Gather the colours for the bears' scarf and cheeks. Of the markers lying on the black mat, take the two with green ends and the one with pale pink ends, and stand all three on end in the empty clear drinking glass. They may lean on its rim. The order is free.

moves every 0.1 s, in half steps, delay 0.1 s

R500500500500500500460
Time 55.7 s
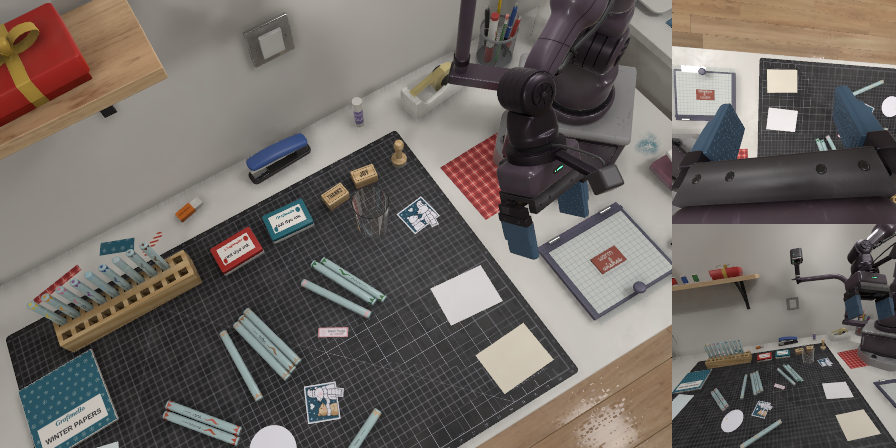C562 R549669330521580444425477438094e581604414

R496504500497496506460
R492510501495492511460
R484518500493484523467
R476526499490478537500
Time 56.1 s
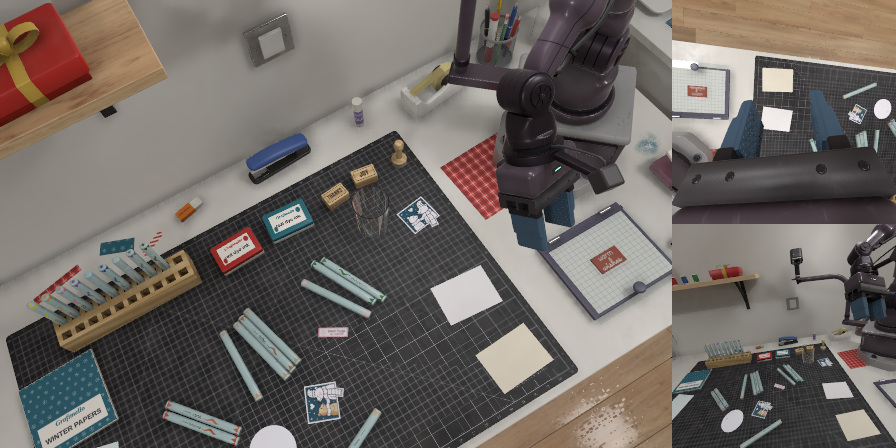C562 R547671330517580443432468434036e581604414

R472532499488472547500
R470532500490470549500
R468532500496470550500
R468534500498470552500
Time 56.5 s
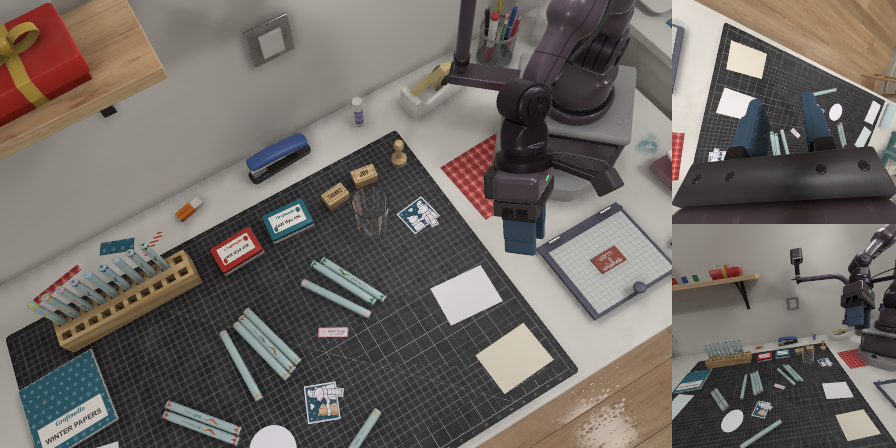C562 R540678330501580440463445425036e580604412

R470534500502468553500
R470534502506468551500
R468532500508470549500
R468532500512470550500
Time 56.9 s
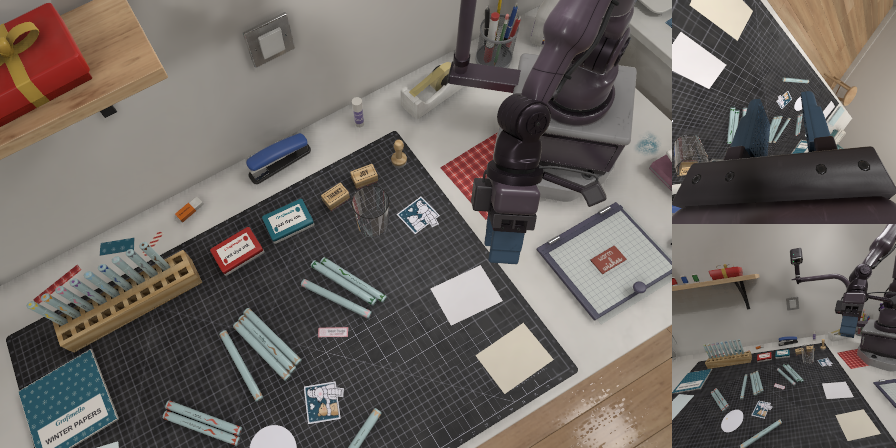C562 R533685330485579441504441419036e578605409

R470534502516470550500
R470534502518470548500
R468532502523470547500
R468532502525472545500
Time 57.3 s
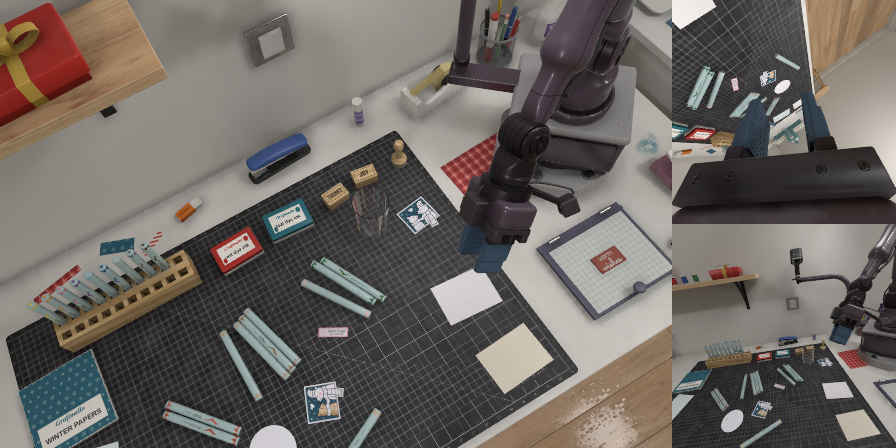C562 R526693331469579447542462418036e575606403

R470532500527472541500
R470534502532472540500
R467532504536472538500
R469532504538472537500
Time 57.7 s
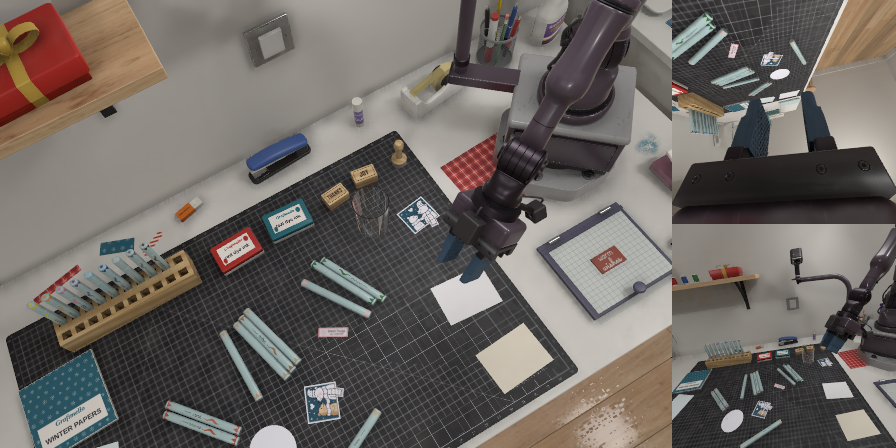C562 R520700331455579458566497425036e579609391

R469532504540470535500
R470532502541470531500
R471532503543472527500
R471534505545474525500
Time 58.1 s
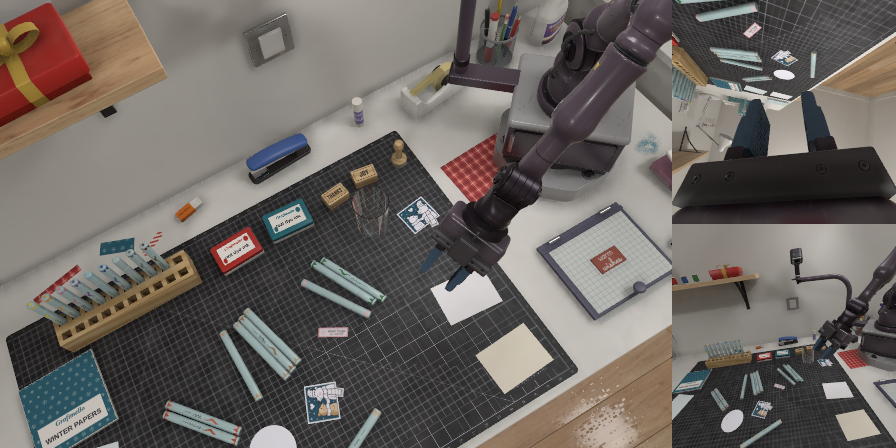C562 R513707332445578471577534446036e584616377

R473534505548472522500
R473532505548472520500
R471532507550472516500
R473534505551472512500
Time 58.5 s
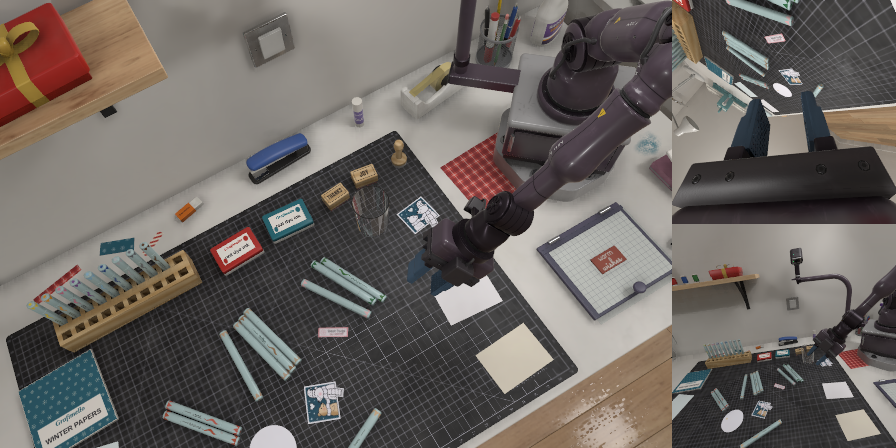C562 R507714333438577487578560481036e586625365

R475534505551474508500
R475534507552474504500
R475532507552472500500
R475534507553472498500
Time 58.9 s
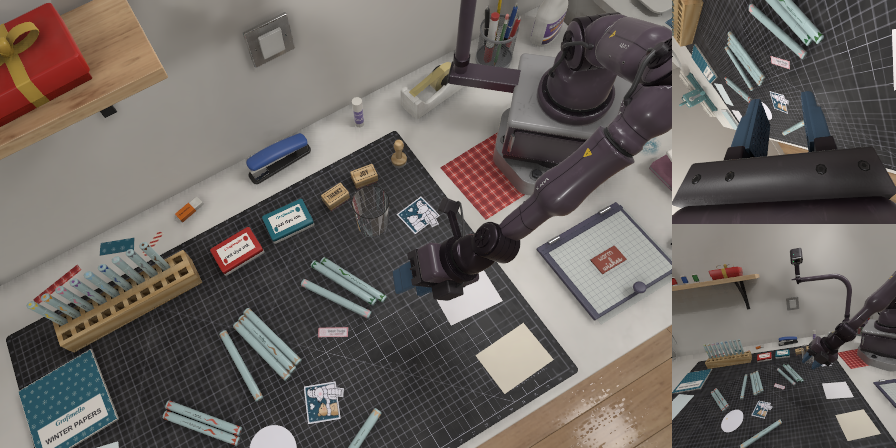C562 R502722335436577505576562521036e580632359

R477534507551474494500
R477534507552474490500
R479534508550472486500
R481536510550472484500
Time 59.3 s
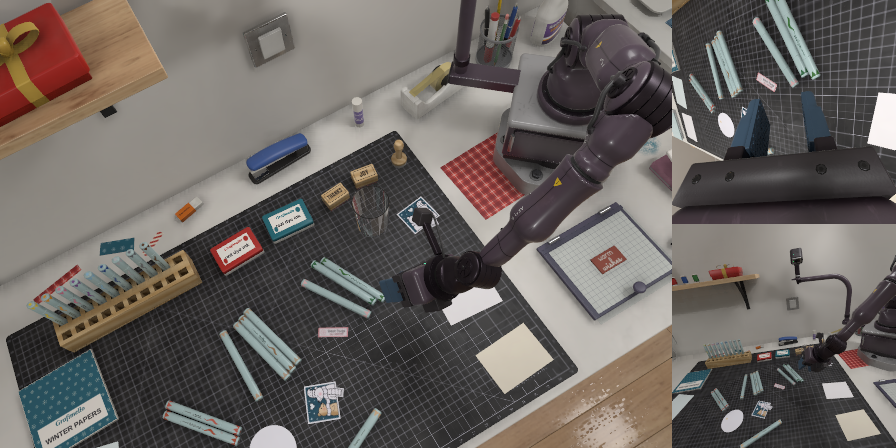C562 R497729336439576522571541557036e570639356

R481534510549474480500
R483534510545476477500
R487528511537480480500
R491520507526484485500
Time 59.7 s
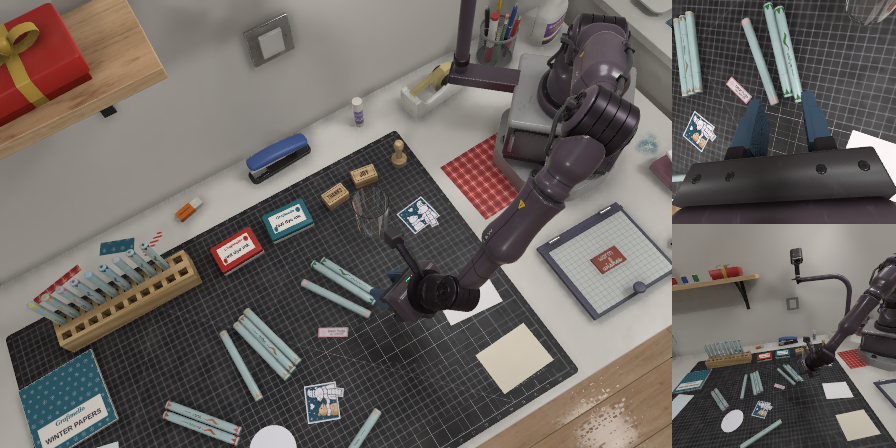C562 R493736339446575537563508577036e560646354

R496512504513490489500
hold
R500500502500500500500
R500500500
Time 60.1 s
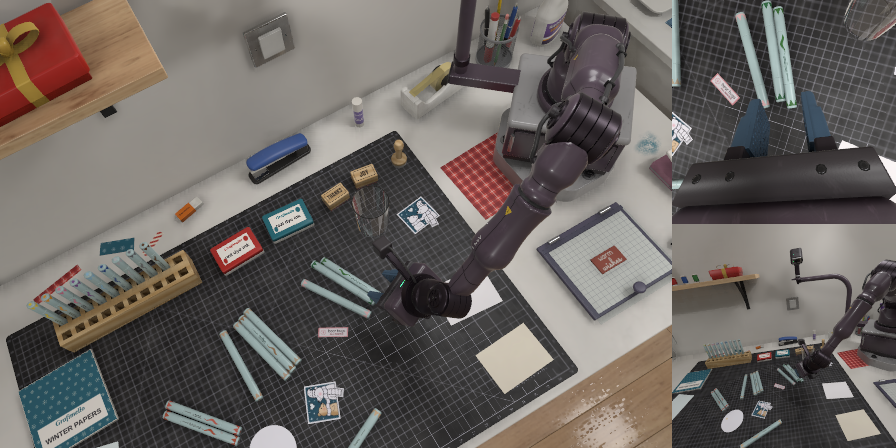C562 R492738339447575539560500580036e558647355

hold
R491514505
R476534515
R465548522
R463552524
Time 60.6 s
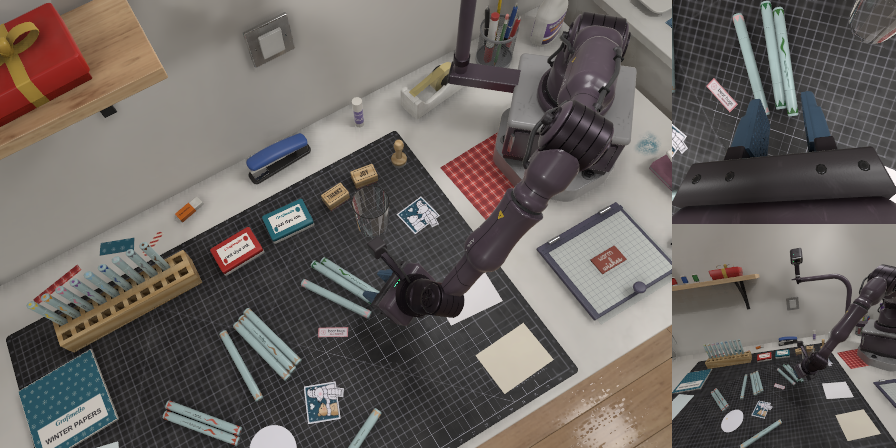C562 R488744342447575539560500580036e554652354

R469546521500498502500
R478534516
R485524510500500500500
R485520510
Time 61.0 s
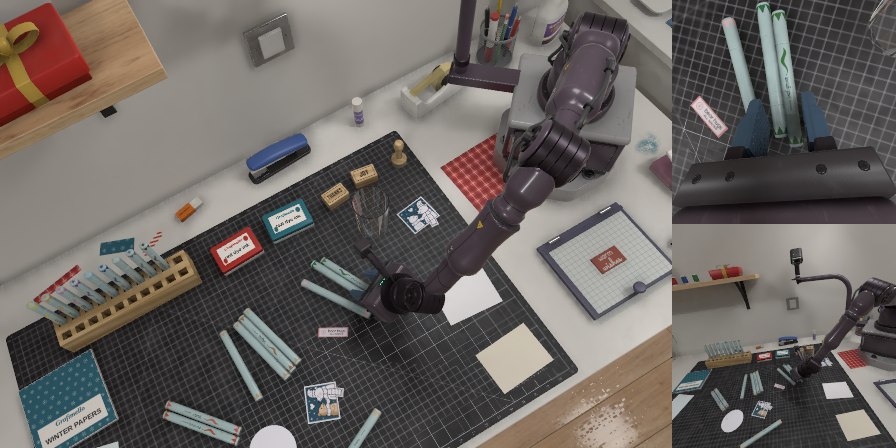C562 R483752346447575539559500580036e550659353

R491514507
R498506504
hold
R500500500500500500464
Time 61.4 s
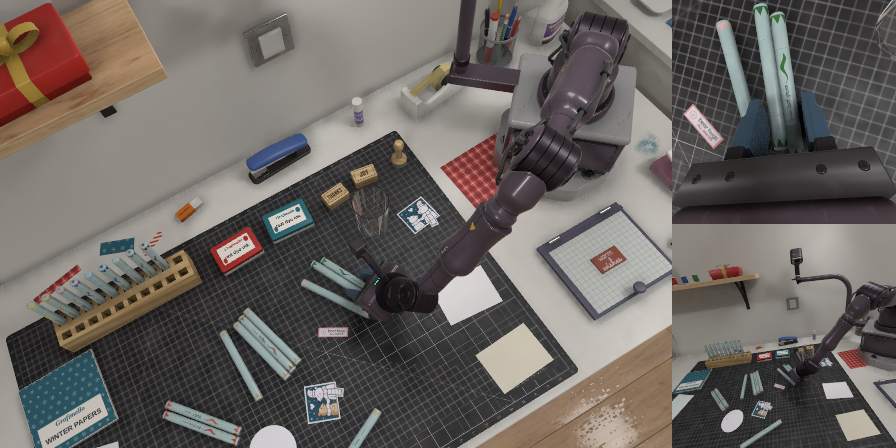C562 R482754347447575539560500580036e549660353

hold
hold
hold
hold
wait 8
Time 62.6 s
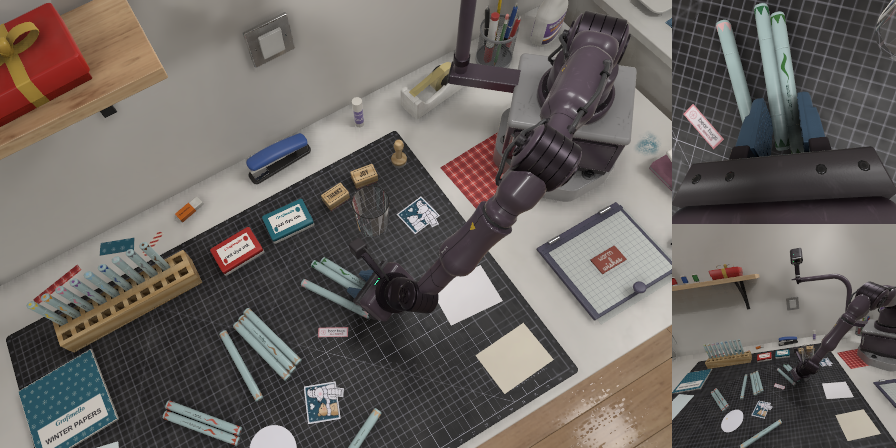C562 R482754347447575539560500580029e549660353

hold
hold
hold
hold
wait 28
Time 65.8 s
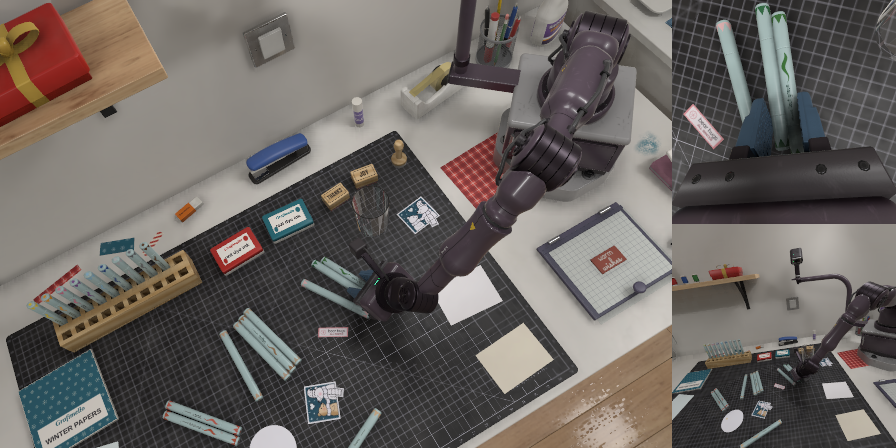C562 R482754347447575539560500580029e549660353

hold
hold
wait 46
R500478500498502502500
R500456502491506505500
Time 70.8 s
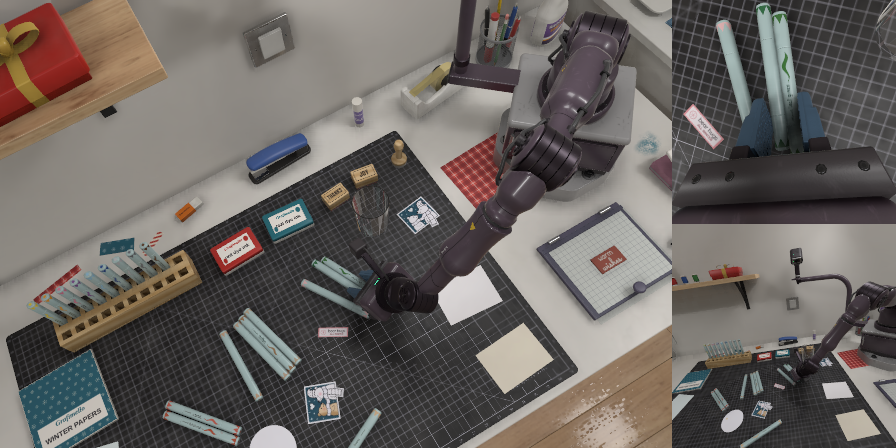C562 R482753347447575539560500580029e550659354

R500444502479518512500
R500442504468530516500
R499442506462536518500
R501444508459536519500
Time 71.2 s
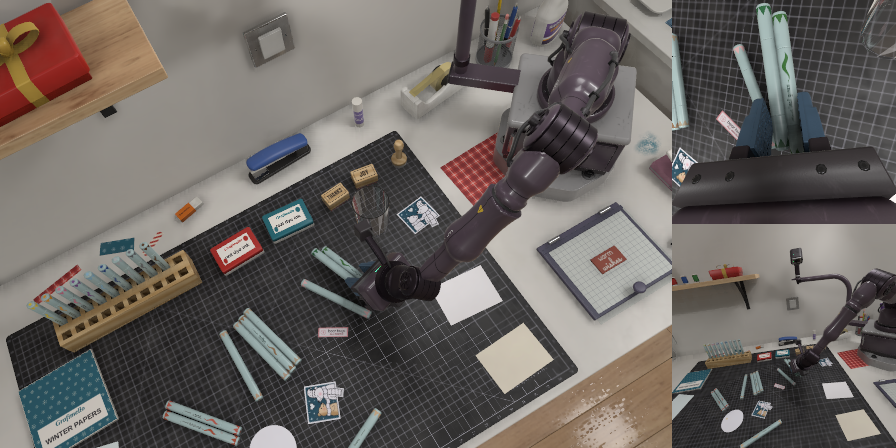C562 R481741347445577534571520568029e554648356

R501446510459536519500
R501448510460538517500
R501448512460538515500
R502448514458536513500
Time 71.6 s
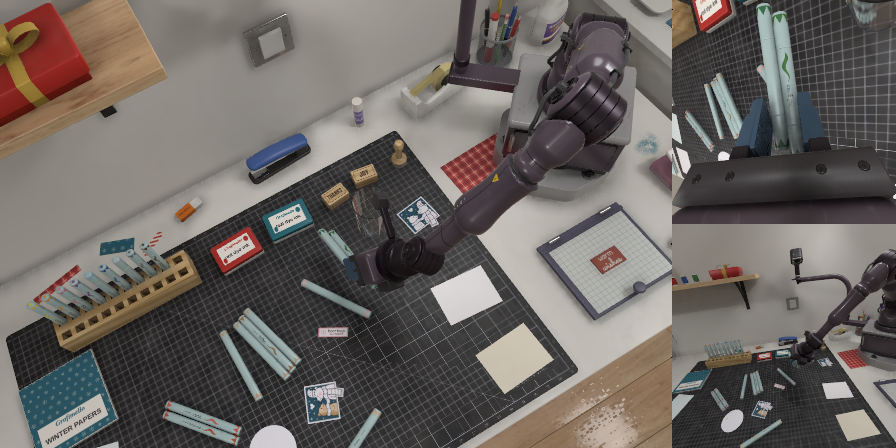C562 R482730349443578525581547536029e560638359

R502448516458536513500
R502450518458538511500
R502450520459538509500
R501452522457538509500
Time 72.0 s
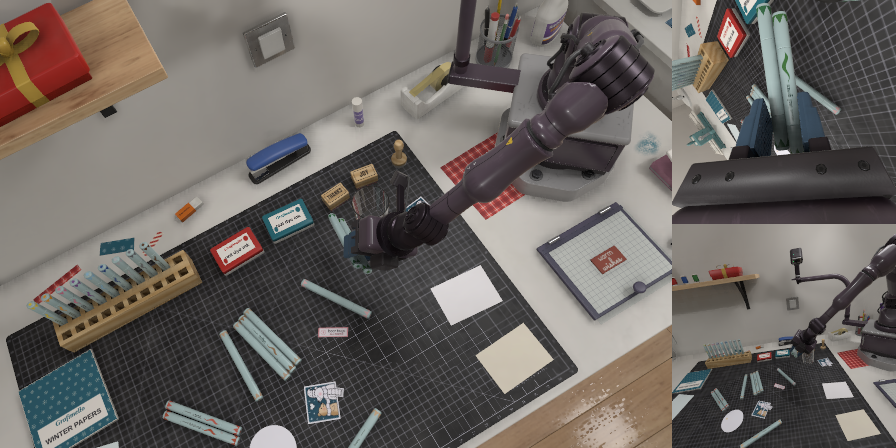C562 R482719353441579516580560495029e565629365

R503454525457538509500
R505454527457538507500
R504456531457538505500
R504460535457538503500
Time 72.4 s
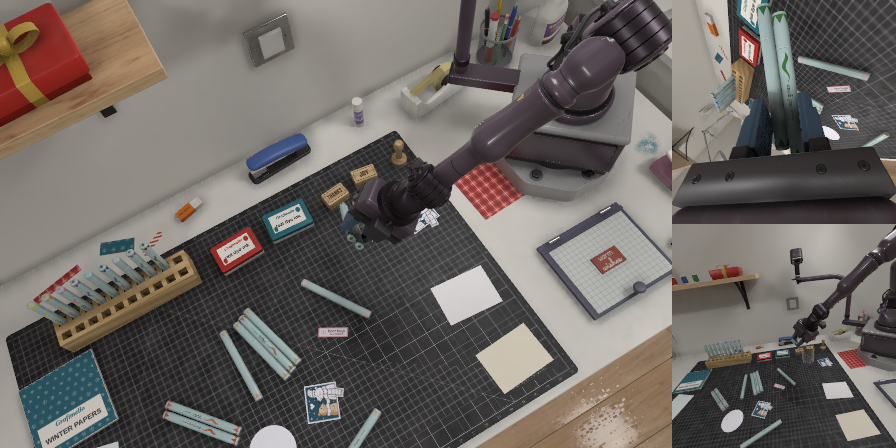C562 R483708359440579507569556454029e568621373

R504466539457538503500
R505470543457538503500
R505478547458538501500
R506486549456536499500
